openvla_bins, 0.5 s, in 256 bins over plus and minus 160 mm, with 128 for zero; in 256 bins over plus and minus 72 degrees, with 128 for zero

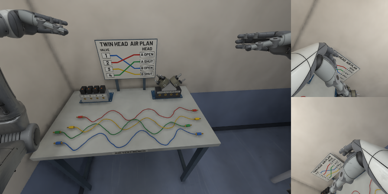R 336 -185 382, -92 -11 37, 37 -54 75, 104, tips 9 -10 133, 25 112 135, 7 113 135, -11 113 131. L -287 -248 401, 85 -9 52, 48 55 -68, 83, tips 9 10 133, 20 -113 135, 5 -65 119, -11 -71 124. Base. Camera 1483, 0 -77 -64

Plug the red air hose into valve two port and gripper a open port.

128 128 128 128 128 128 255 128 128 128 128 128 128 128 128 128 128 128 128 128 128 128 128 128 128 180 128 128 128 127 128 128 130 132 113 130 131 103 128 128 128
